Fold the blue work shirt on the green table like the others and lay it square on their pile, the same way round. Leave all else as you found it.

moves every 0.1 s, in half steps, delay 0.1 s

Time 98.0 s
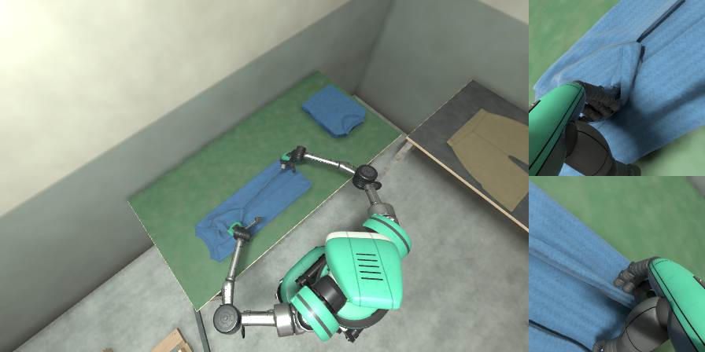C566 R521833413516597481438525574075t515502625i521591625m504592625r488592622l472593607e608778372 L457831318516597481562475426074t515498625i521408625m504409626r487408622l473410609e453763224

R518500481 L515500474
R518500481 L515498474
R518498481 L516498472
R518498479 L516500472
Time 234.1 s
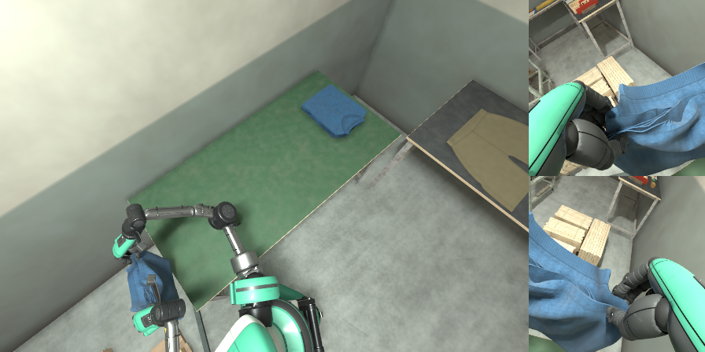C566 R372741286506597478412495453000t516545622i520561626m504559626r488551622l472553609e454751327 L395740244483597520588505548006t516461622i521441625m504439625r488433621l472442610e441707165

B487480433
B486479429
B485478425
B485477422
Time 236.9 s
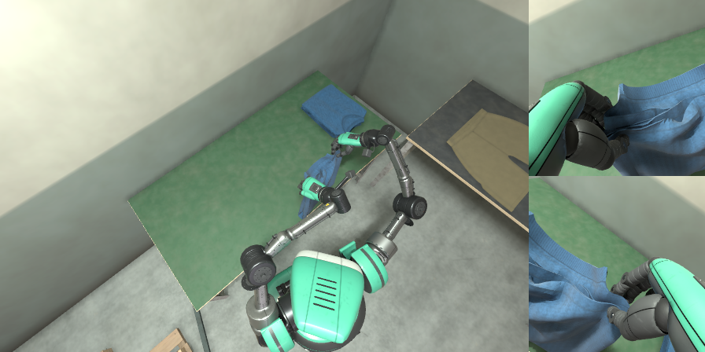C566 R568741384483597485420495560001t515545622i523561626m504560627r488551622l472553609e638751331 L539739346512596524580505440006t516461622i521441625m504440624r488433621l472442610e486707272

B511470500
B513464501
B515459501
B517454500
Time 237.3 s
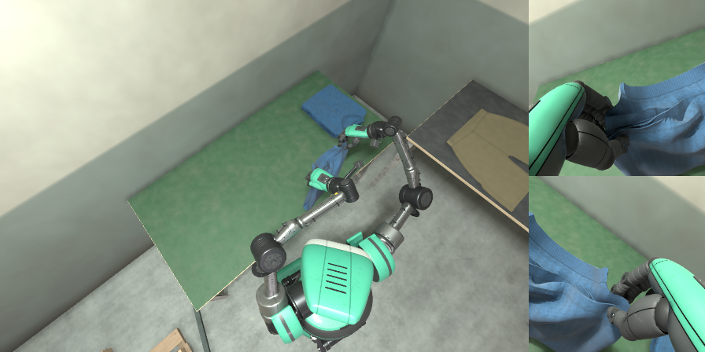C566 R578741396482597485420495560001t515545622i523561626m504560627r488551622l472553609e648751343 L549740357512596524579505440006t516461622i521441625m504440624r488433621l472442610e497707284

B519449500
B520445500
B521442500
B522439500
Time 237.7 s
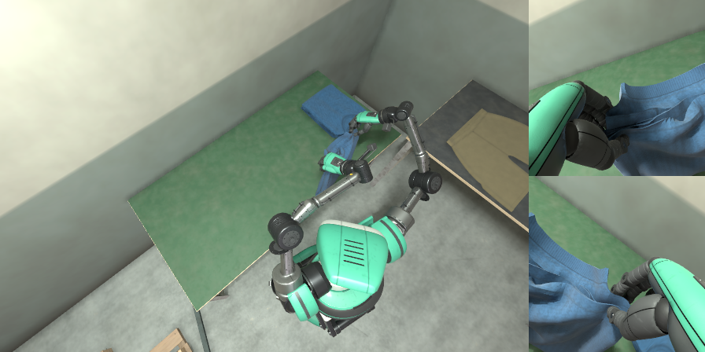C566 R594741414482597485420495560001t515545622i523561626m504560627r488551622l472553609e664751362 L565740376512596524579505440006t516461622i521441625m504440624r488433621l472442610e513707303

B523436500
B524433500
B525432500
B525432501
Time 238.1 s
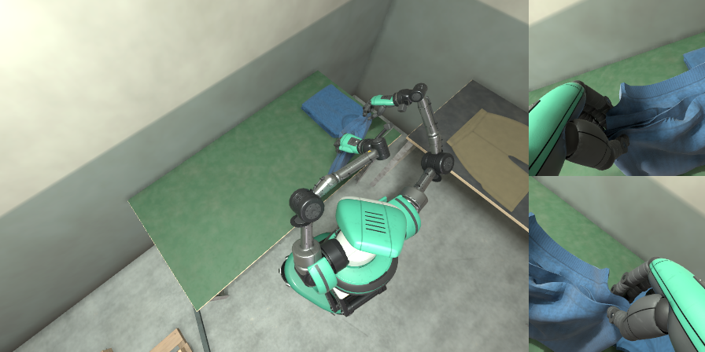C566 R614741437482597485420495560001t515545622i523561626m504560627r488551622l472553609e684751385 L585740398512596524579505440006t516461622i521441625m504440624r488433621l472442610e533707326

B525431501
B525431500
B525433500
B524434500
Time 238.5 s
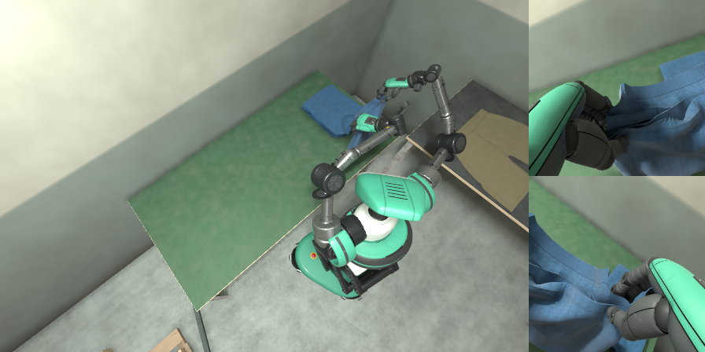C566 R634741461482597485420495560001t515545622i523561626m504560627r488551622l472553609e705751409 L606740423512596524580505440006t516461622i521441625m504440624r488433621l472442610e554707349

L498498500 B523436500
B522439500
B521442500
B520445500
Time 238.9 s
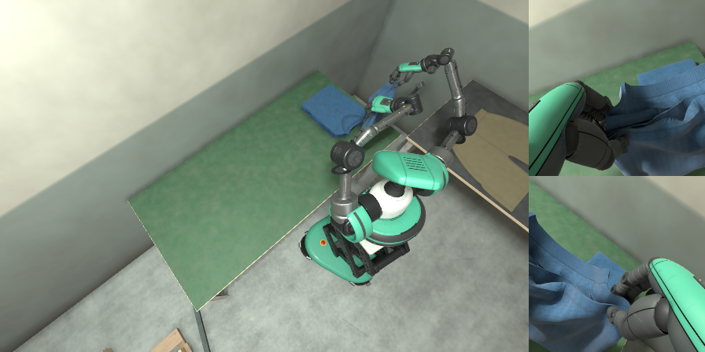C566 R654741483482597485420495560001t515545622i523561626m504560627r488551622l472553609e724751431 L625740445511596524580505440006t516461622i521441625m504440624r488433621l472442610e572707371

B519449500
B517454501
B515459501
B513465500
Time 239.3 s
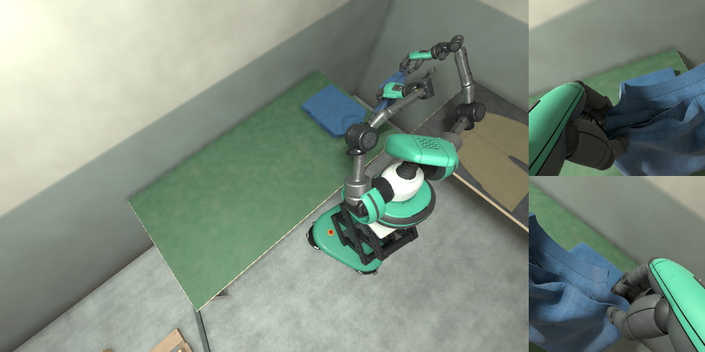C566 R668741501482597485420495560001t515545622i523561626m504560627r488551622l472553609e738751447 L640740463511597524580505440006t516461622i521441625m504440624r488433621l472442610e586707387

B510470500
B508476500
B507482500
B505489500
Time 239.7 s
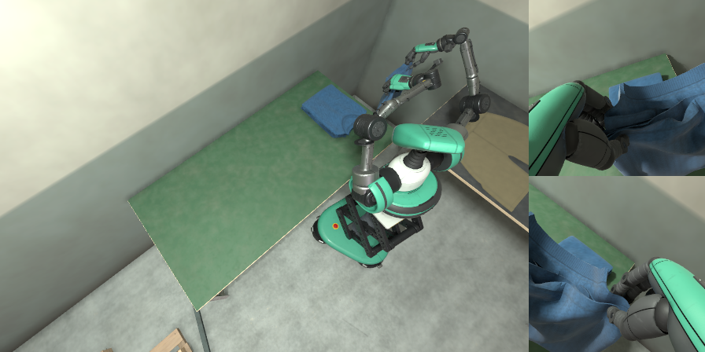C566 R677741510482597485420495560001t515545622i523561626m504560627r488551622l472553609e745751456 L648740472511597524580505440006t516461622i521441625m504440624r488433621l472442610e594707396

B502495500
hold
hold
hold
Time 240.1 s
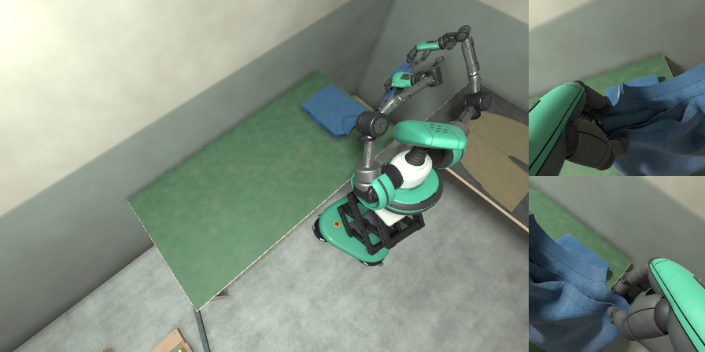C566 R678741512482597485420495560001t515545622i523561626m504560627r488551622l472553609e746751457 L649740474511596524580505440006t516461622i521441625m504440624r488433621l472442610e595707397

hold
hold
hold
hold
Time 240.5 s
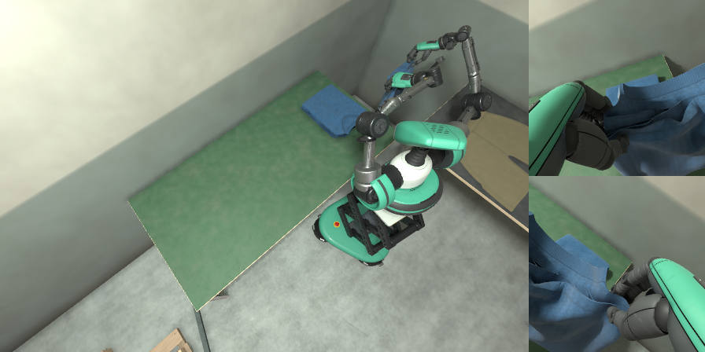C566 R678741512482597485420495560001t515545622i523561626m504560627r488551622l472553609e746751457 L649740474511596524580505440006t516461622i521441625m504440624r488433621l472442610e595707397

hold
hold
hold
hold
R492498498500502500500 L492500498
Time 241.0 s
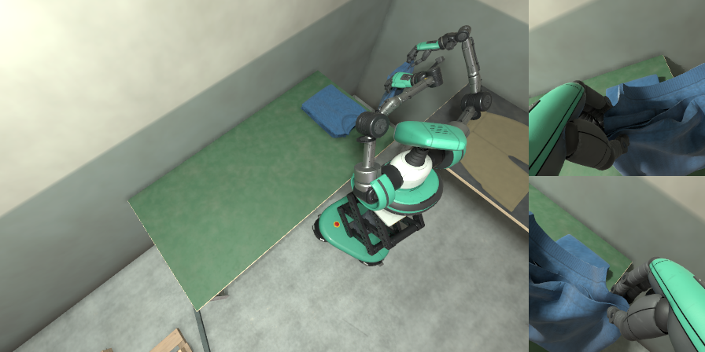C566 R678741512482597485420495560001t515545622i523561626m504560627r488551622l472553609e746751457 L649740474511596524580505440006t516461622i521441625m504440624r488433621l472442610e595707397

R485498495 L482500499500502500500
R477496493500504500500 L470498498500504500500
R471494494502506500500 L462498499500506500500
R462494495502508500500 L451498501500506500500
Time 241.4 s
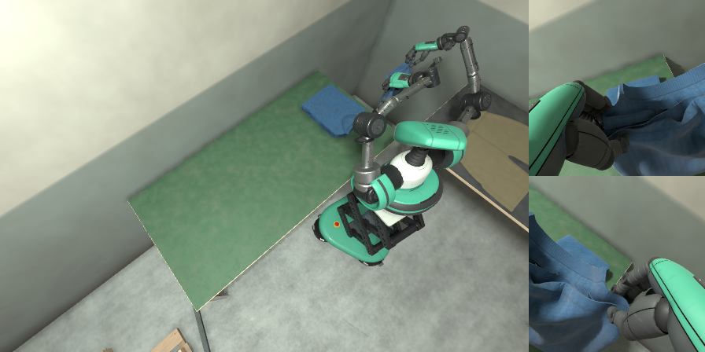C566 R674741511482597485422495562001t515545622i523561626m504560627r488551622l472553609e745750458 L645740473512596524578505438006t516461622i521441625m504440624r488433621l472442610e589707396

R454494495502508502500 L445498501502508502500
R452494497500508502500 L442498503502508502500
R453494499500508500500 L442500505500506500500
R455496499502506500500 L443500509500506500500e456504483
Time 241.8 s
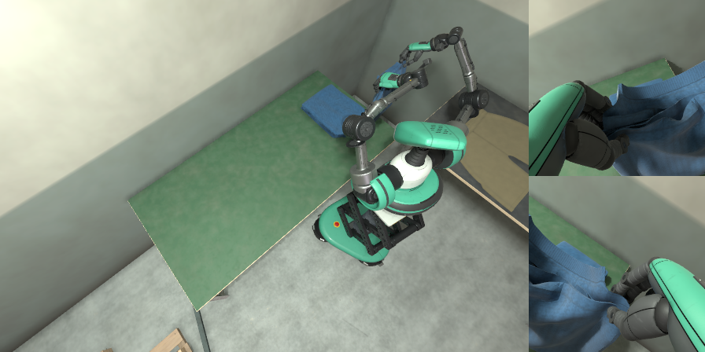C566 R664740510480597487425494566001t515545622i523561626m504560627r488551622l472553609e741749461 L633739474512596524575507434006t516461622i521441625m504440624r488433621l472442610e578708393

R455496501502506502500 L445500510502506502500
R456496506502508502500 L447498510502506502500
R458496508502508502500 L447500512502506502500
R459496510502506502500 L448500516502506500500
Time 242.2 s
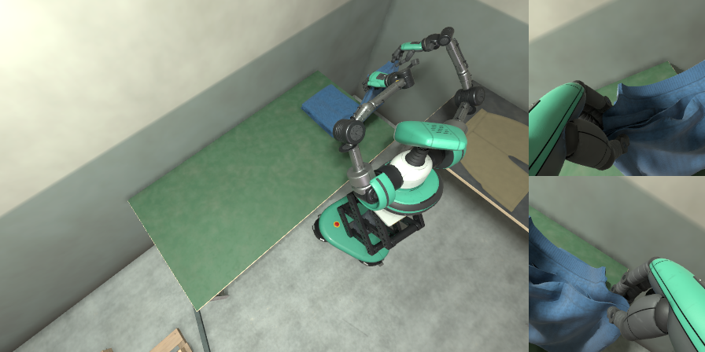C566 R655739511479597489429493570001t515545622i523561626m504560627r488551622l472553609e736747464 L621739477513596524571508431006t516461622i521441625m504440624r488433621l472442610e569710390

R461498513502504500500 L450500517502506500500
R460500515502504500500 L453498519502504502500
R460500515502506502500 L455498522502504502500
R462498517502506502500 L455500524502504502500
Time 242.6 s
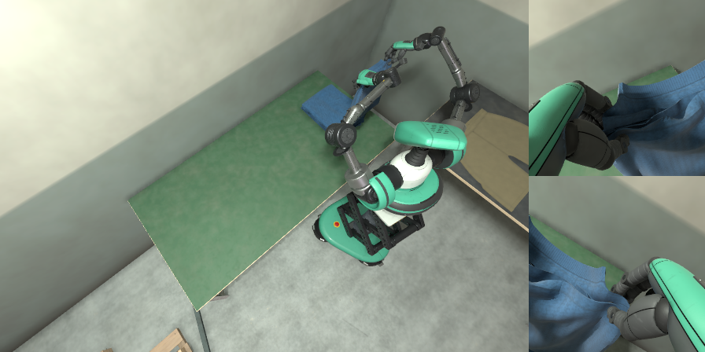C566 R646739514478597490431492572001t515545622i523561626m504560627r488551622l472553609e730746467 L610739481513596524569509428006t516461622i521441625m504440624r488433621l472442610e563713389

R461498521504504503500e474488509 L453502523502504502500e483510495
R461500523504504503500 L452502525502504500500e485510495
R461500523 L454502526502504500500
R461500525502504500500 L454504528502502502500
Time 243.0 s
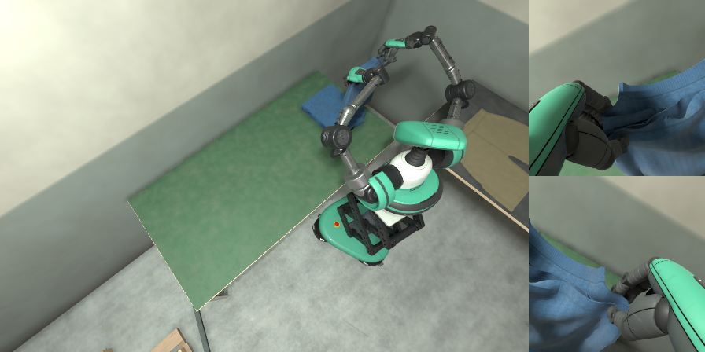C566 R637739519476597492434489574001t515545622i523561626m504560627r488551622l472553609e723744469 L600740487513596525566510426006t516461622i521441625m504440624r488433621l472442610e560716389

R460502529504504503500 L453504530504502503500
R459502531504504503500 L455504532
R461502531 L457504532502502502500
R466500528502502502500 L466504530502504502500
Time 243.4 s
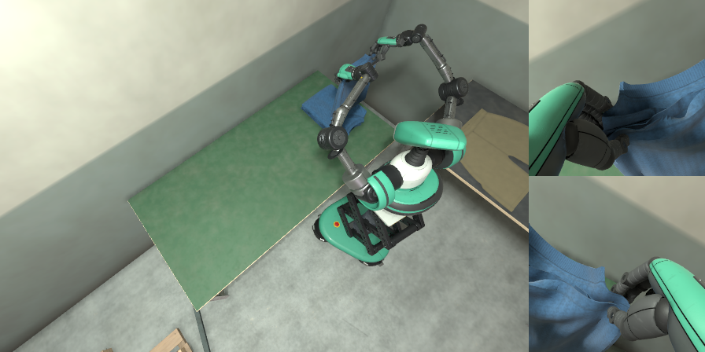C566 R628740526475597494435488575001t515545622i523561626m504560627r488551622l472553609e715742472 L590741494512596526565512425006t516461622i521441625m504440624r488433621l472442610e558720391

R473500525504504503500 L471504525
R482500519 L478502520e501504504
R488500512 L485500513502500500500
hold
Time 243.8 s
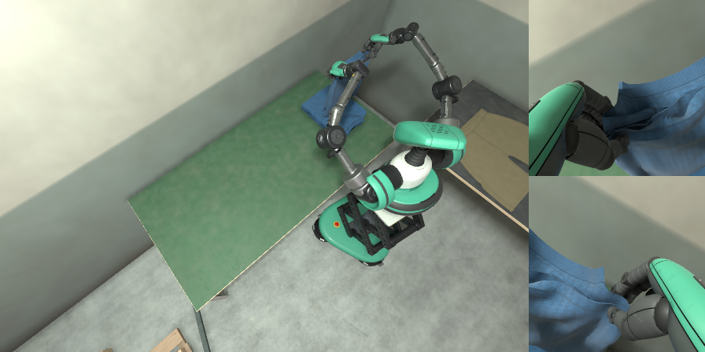C566 R623740531474597496437486576001t515545622i523561626m504560627r488551622l472553609e709742473 L584742499512596526563513424006t516461622i521441625m504440624r488433621l472442610e558721392

R498498502 L500500500502500502500
hold
hold
hold
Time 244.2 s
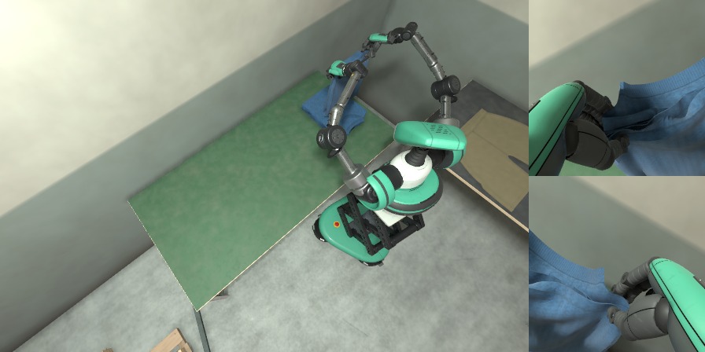C566 R622740531474597496437486576001t515545622i523561626m504560627r488551622l472553609e709741473 L584742500511596527563514424006t516461622i521441625m504440624r488433621l472442610e558721392

hold
R502498498
R502496498
hold
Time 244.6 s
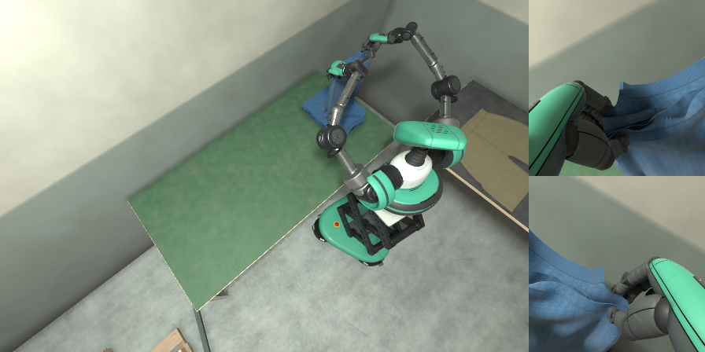C566 R622740531474597496437486576001t515545622i523561626m504560627r488551622l472553609e709741473 L584742500511596527563514424006t516461622i521441625m504440624r488433621l472442610e558721392

R500498498
hold
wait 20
R497498504502500502500 L495498503502500500500
R492498509504500503500 L490498510504500503500
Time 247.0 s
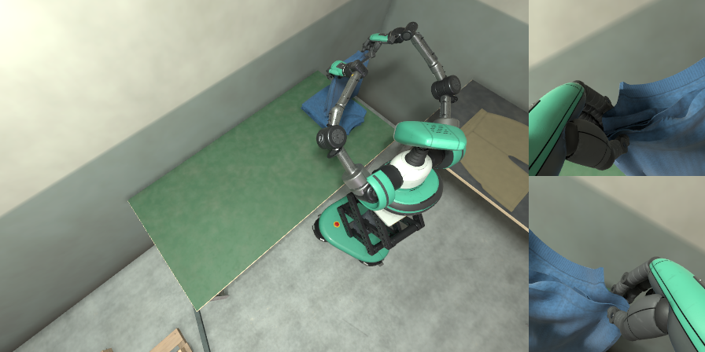C566 R622740531474596496437486576001t515545622i523561626m504560627r488551622l472553609e709742473 L584742500511596527563514424006t516461622i521441625m504440624r488433621l472442610e558721392

R487500516506500503500 L487500516505500505500
R482500521507500505500 L484500519507500505500
R477500526509500508500e487502502 L479500526509500508500
R474500530510500510500e487502502 L474500530511500508500
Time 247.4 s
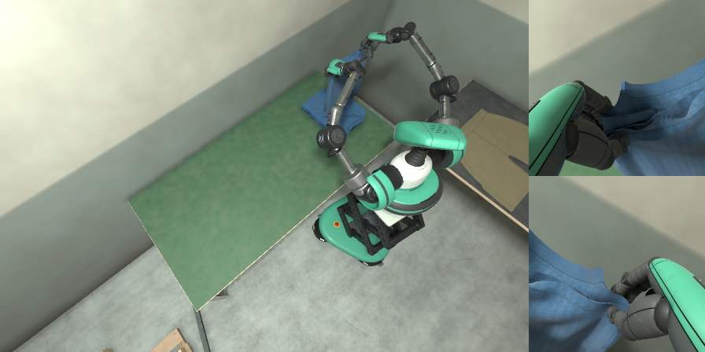C566 R619740535471596500437481575001t515545622i523561626m504560627r488551622l472553609e706742473 L580742504508595531563520425006t516461622i521441625m504440624r488433621l472442610e558722394

R473500532512500511500e487504504 L474502530513500509500
R473502532513502509500 L472504531512500511500
R472500531512502511500 L472502531512500511500
R473504532512500511500 L472504531512500511500t500493498i500506498m500503499r500501500
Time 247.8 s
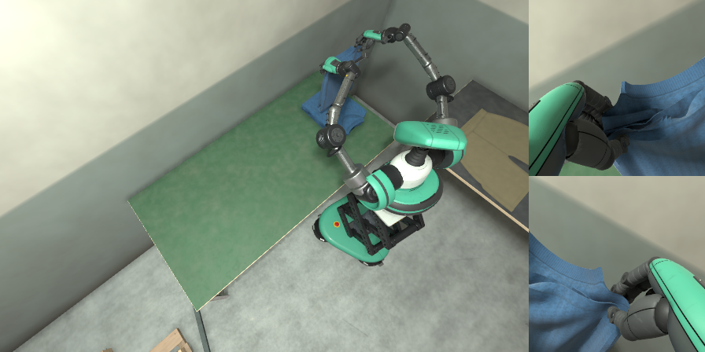C566 R613740543464593508439470574001t515545622i523561626m504561627r488551622l472553609e702743474 L574743511501592539561530427006t516461622i521441625m504440624r488433621l472442610e558724396

R473504532512500511500 L473504532512500511500t500494498i500505498
R475504532512500511500 L476504530513500509500e504506509
R475504532512500511500 L474504530513500509500l501501500e503508507
R474504530512502511500 L474504530512500511500e504510511
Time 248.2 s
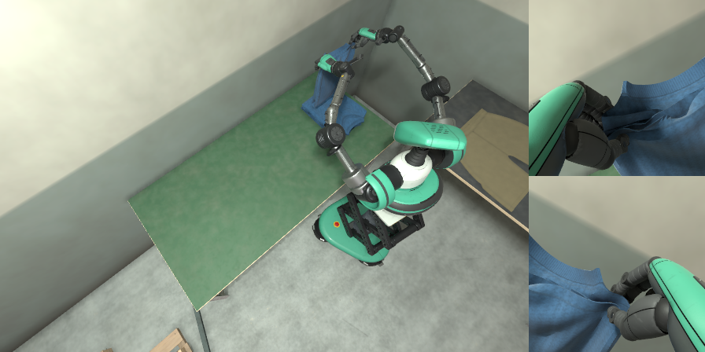C566 R607742550457589516441460570001t515545622i523561626m504561627r488551622l472553609e697746475 L568744518495588547558541430005t516461622i521441625m504440624r488434621l472442610e559727398

R474506530512502511500 L474506530512500511500e504512511
R476510530513500509500 L474510530512500511500e504514513
R475512532513500509500 L476512530513500509500e504516513
R473512532512500511500 L476512530513500509500
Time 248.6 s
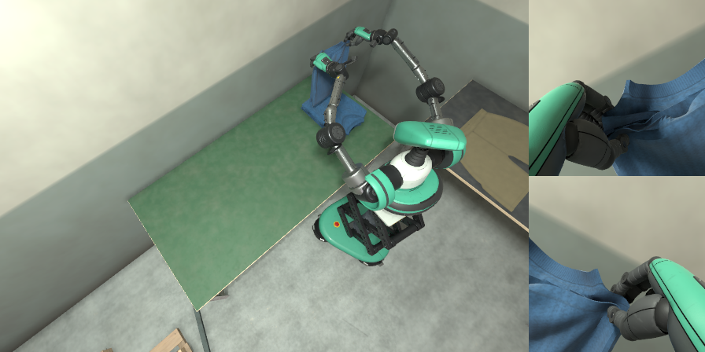C566 R601743557451584523445450566000t515545622i523561626m504561627r488551622l472553609e692748475 L562745526489583554555551434005t517461622i521440625m504440624r488434621l473443610e560729401

R474518530512500511500 L474518530512500511500
R476514530512502511500 L474516530512500511500
R479516526511502508500 L481516525511500508500t500493498i500507498r500501500
R482512519511500508500 L484512519509500506500t500494498i500506498
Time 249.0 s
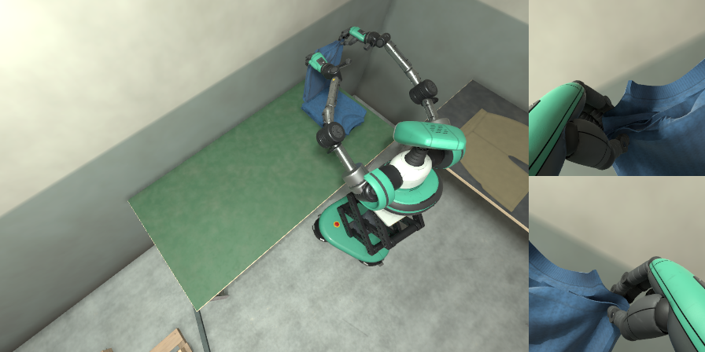C566 R595747564446578530449441562000t515545621i523561626m504561627r488551622l472553609e685751475 L556749533483577561551560438005t517461622i521440625m504440624r488434621l473443610e561734404

R487510514507500505500 L487510514507500505500
R492506511505502505500 L492506509505500505500
R495502505 L497502504
Ri497480493
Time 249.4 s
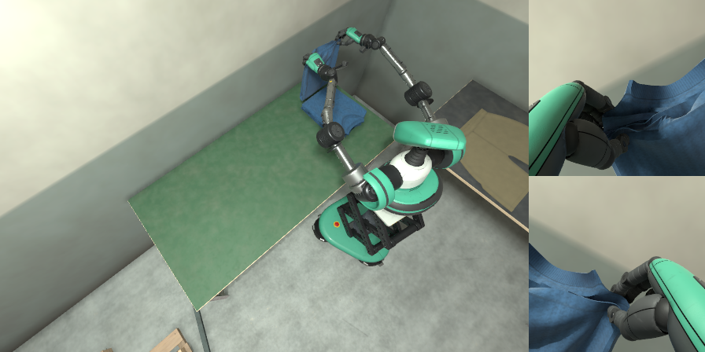C566 R592749567443575534451436559000t515546621i523561626m504561627r488551622l472553609e682753474 L554751536480574564549564441005t517460622i521440625m504440625r488435621l473443610e562736406

L500498500
hold
Rl501499500
Rm501487494
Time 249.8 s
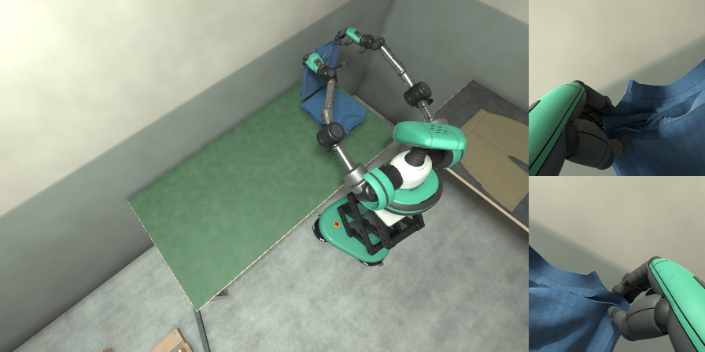C566 R592749567443575534452436559001t514545622i521561627m504561627r488551622l472553609e682753474 L554751536480574564549564441005t517460622i521440625m504440625r488435621l473443610e562737406

hold
hold
hold
hold
L500498498
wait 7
R503502496 L503502496
R503508494 L503508494
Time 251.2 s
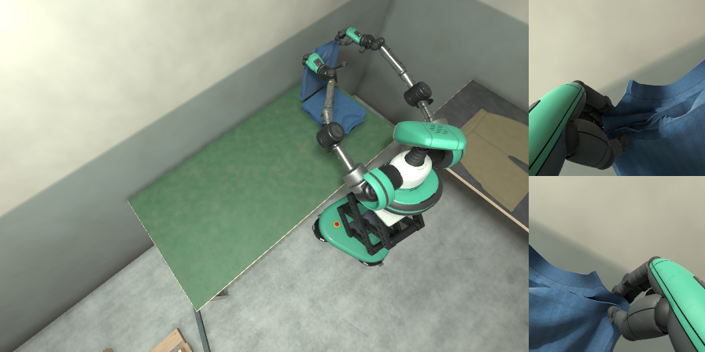C566 R592749567443575534452436559001t514545622i521561627m504561627r488551622l473552609e683753475 L554751536480574564549564441005t517460622i521440625m504440625r488435621l473443610e561737406

R505514495 L505514493
R506516491 L508518491
R512520488e538510505 L511522488e493496493
R513524484 L513524484
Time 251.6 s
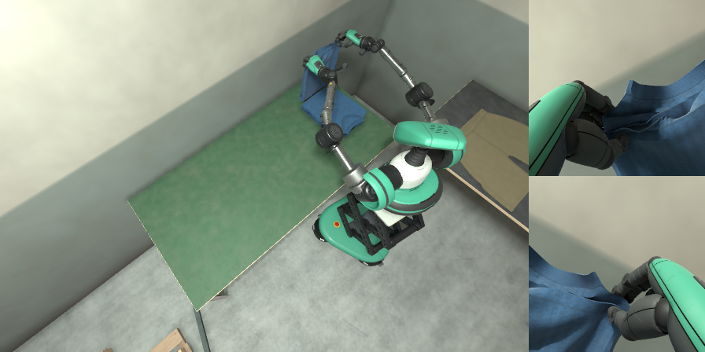C566 R593753566443574534452436559001t514545622i521561627m504561627r488551622l473552609e688756476 L555755534480574564549564441005t517460622i521440625m504440625r488435621l473443610e560737404

R516522479 L516520481
R519522477500498500500 L517522477500500500500
R519518477 L517518477502500500500
R519518475502500500500 L521516478
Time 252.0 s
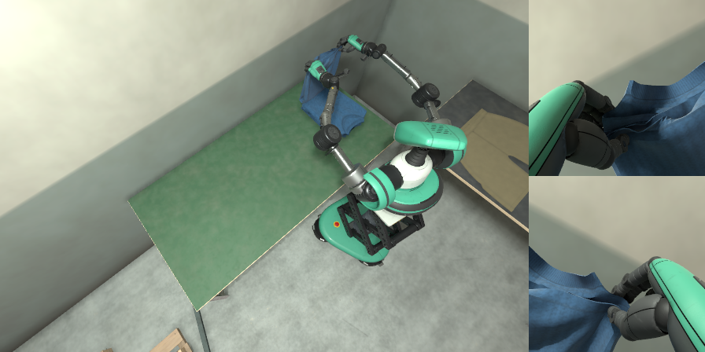C566 R597758562443574534451436559001t514545622i521561627m504561627r488551622l473552609e698759476 L558760530480574565549565441005t517460622i521440625m504440625r488435621l473443610e556737402

R521518474 L519516477
R521518474502500502500 L521516476502500502500
R519516475 L519518475e491498492
R519518475 L519520477e494494491
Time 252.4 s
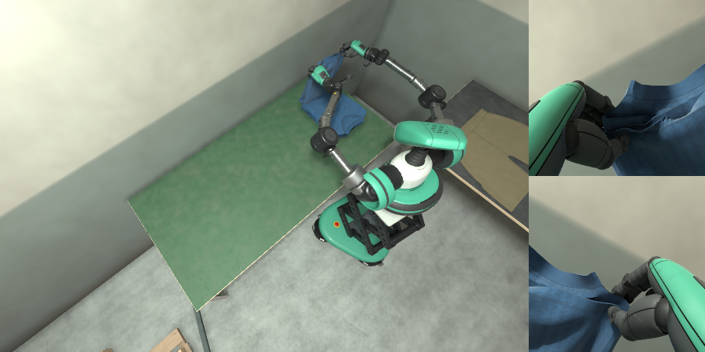C566 R601762556442573536452434558000t514545622i521561627m504561627r488551622l473552609e708762476 L563763525479572566548566442005t517460622i521440625m504440625r488435621l473443610e554737399

R519520477502498500500 L518518479502500500500
R519518477 L518518479
R519520477502500502500 L519520477502500502500
R519518475 L519518477
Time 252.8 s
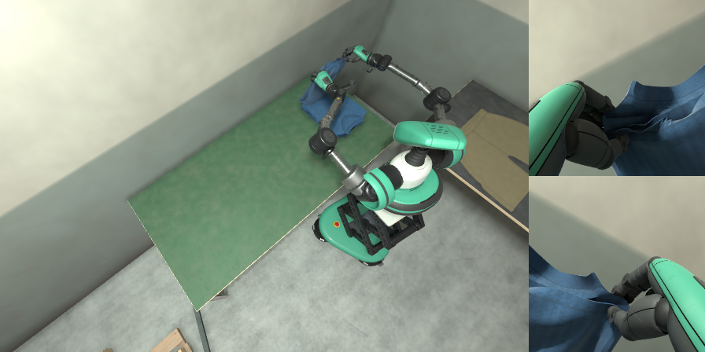C566 R605766551441572536452433557000t514545622i521561627m504561627r488551622l473552609e715766474 L566768521479572567548567443005t517460622i521440625m504440625r488435621l473443610e552737398

R519520475 L516520479
R519520477502500500500e531508490 L516520479502500502500
R518520479 L518520479
R519522477502500502500 L518518479
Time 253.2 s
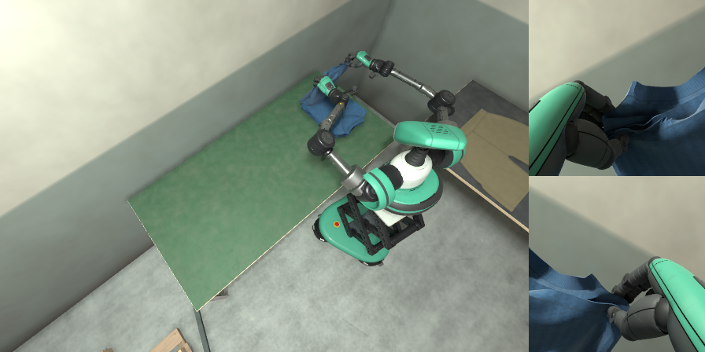C566 R609770547441571537453432556000t514545622i521561627m504561627r488551622l473552609e722768472 L570772516478570567547568444005t517460622i521440625m504440625r488435621l473443610e550738397

R519522477 L518520479502500500500e496502497
R518522479 L519520477e496502497
R516522479502498500500 L518520479e496502497
R517522477 L516522479502500502500e500504502
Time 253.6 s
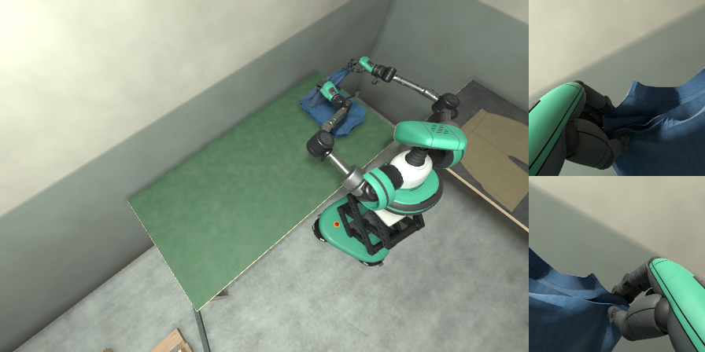C566 R613775542440571538454431556000t514545621i521561627m504561627r488551622l473552609e728772469 L574777511477570568546569445005t517460622i521440625m504440625r488435621l473443610e550739396

R519520477502500502500 L516520479
R516520479 L518520479
R516520483 L516518483
R511516484 L511516486502500500500
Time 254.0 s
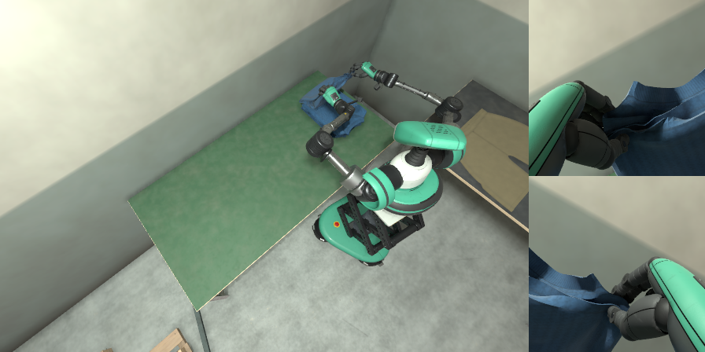C566 R617780537439569538455430555000t514545621i521561627m504561627r488551622l473552609e733775466 L578781507477569569546570445005t517460622i521440625m504440625r488435621l473443610e549740397

R509512487502500500500 L508510489
R505508493 L506506491
R503504494 L503504494
hold
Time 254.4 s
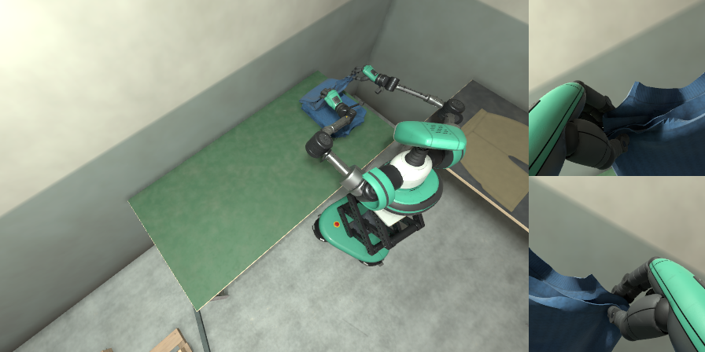C566 R619782535439569539455429554000t514545621i521561627m504561627r488551622l473552609e734776465 L579784505477568569546571446005t517460622i521440625m504440625r488435621l473443610e549741397

hold
hold
hold
hold
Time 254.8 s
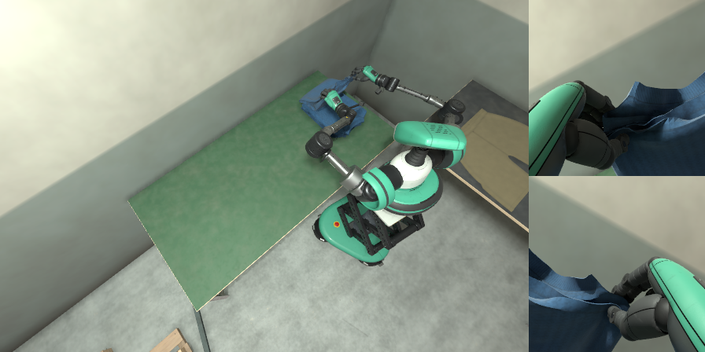C566 R619782535439569539455429554000t514545621i521561627m504561627r488551622l473552609e734776465 L579784505477568569546571446005t517460622i521440625m504440625r488435621l473443610e549741397

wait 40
R502500498 L502498498
R505500495 L505500495
R508500491 L508500491502500502500
R509500487502500502500 L509500487
R511502484 L511502486
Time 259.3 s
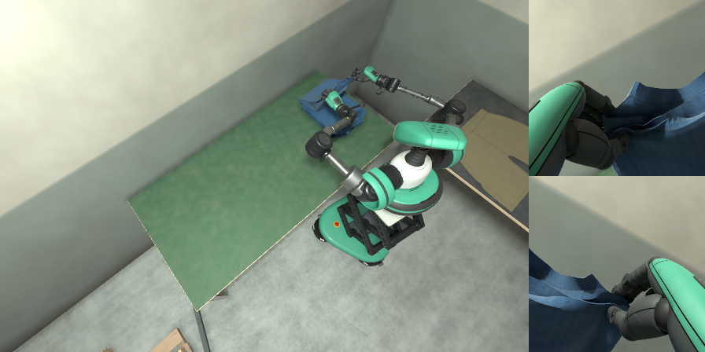C566 R620783533438568539455429554000t514545621i521561627m504561627r488551622l473552609e736776464 L581784503476568570545571446005t517460622i521440625m504440625r488435621l473443610e549742397

R513504484502500502500 L513502484502500500500e500494498
R514502482 L514502482502500502500e504492501
R514504482502500500500 L514502482502500502500
R514502482 L514502482502500502500
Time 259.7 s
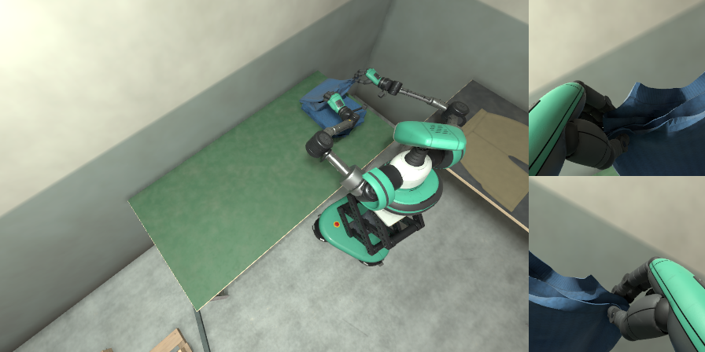C566 R623784530438567540456428553000t514545621i521561627m504561627r488551622l473552609e740777461 L583785500475567570544572447005t517460622i521440625m504440625r488435621l473443610e549741397

R514502482502500502500 L513502484
R516504483 L515502485502500500500
R516504483502500502500 L515502485
R511502486 L513502484502500502500
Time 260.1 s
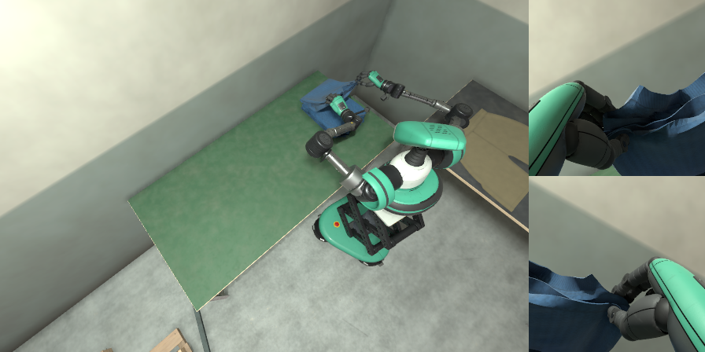C566 R626784526437566541457427553000t514545621i521561627m504561627r488551622l473552609e744777458 L586786497475566571544573448005t517460622i521440625m504440625r488435621l473443610e549741397

R509502487502498500500 L511500488502500502500
R508500489 L506500491
R505500493502500500500 L505502493
R503500496
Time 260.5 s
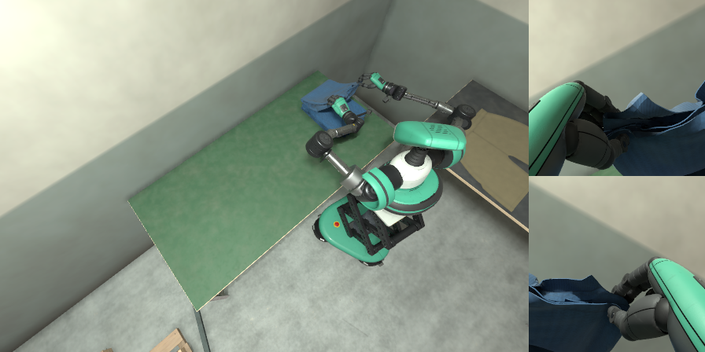C566 R628785524437565541457426551000t515545621i521561627m504561627r488551622l473552609e746777456 L588786495474565572543574448005t517460622i521440625m504440625r488435621l473443610e549742397

L500500498502500500500
hold
hold
hold
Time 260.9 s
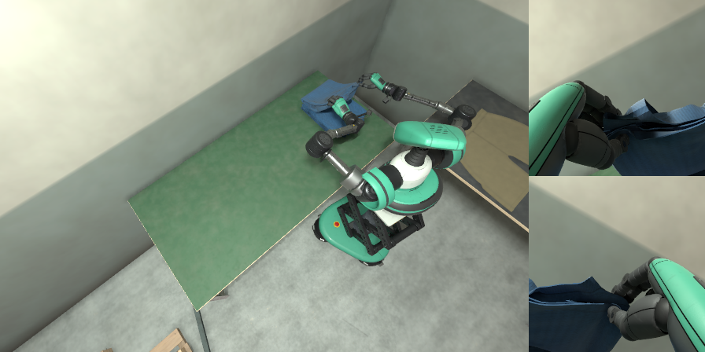C566 R628785524437565541457426551000t515545621i521561627m504561627r488551622l473552609e746777456 L588786494474564572543575449005t517460622i521441625m504440625r488435621l473443610e549742397

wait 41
R503498496 L505498497e504490501
R506500491 L508500491
R511502488502500502500 L511500488
R513504484 L511504486
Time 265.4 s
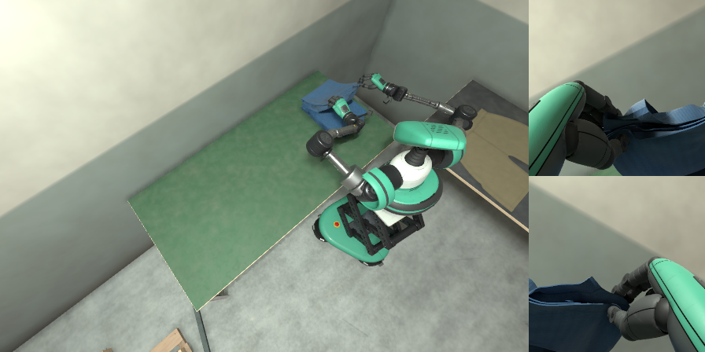C566 R629785523436565542458425551000t515545621i521561627m504561627r488551622l473552609e747777455 L589786493474564572543575449005t517460622i521441625m504440625r488435621l473443610e550741398

R513506484 L514506482502500502500
R514510482502500500500 L514508482
R514514482502500502500 L515512485502500502500
R513516484502500502500 L513516484
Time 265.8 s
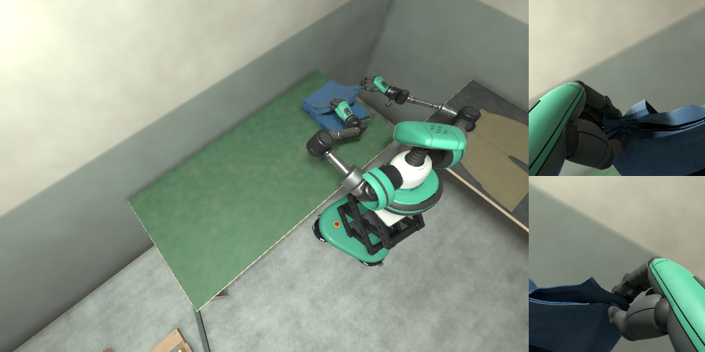C566 R632787519436564542458424550000t515545621i521561627m504561627r488551622l473552609e750776452 L592788490473563573542576450005t517460622i521441625m504440625r488435621l473443610e551742399

R511520486 L511520486502500500500
R509524487502500500500 L511522488504500501500e510508512
R508526489504500503500 L508526489504500503500
R508526489 L508526489
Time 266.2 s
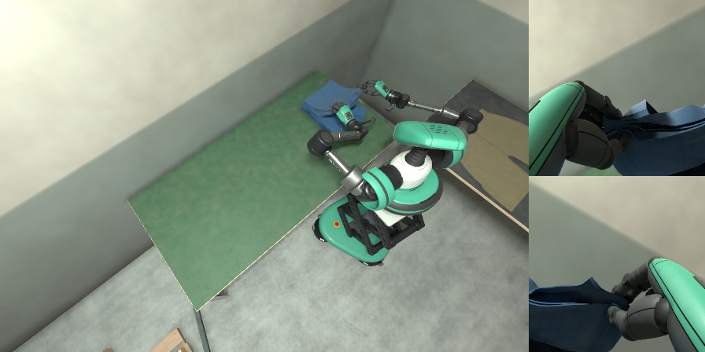C566 R634792517435562543459423549000t515545621i521561627m504561627r488551622l473552609e753778449 L594793487473561574541577451005t517460622i521441625m504440625r488435621l473443610e552744401

R509526487e506508489 L508526489
R508524489502500500500e506506489 L510524490502500502500
R508526489e505516487 L508522489
R508526489502500502500e505518487 L508522489502500500500
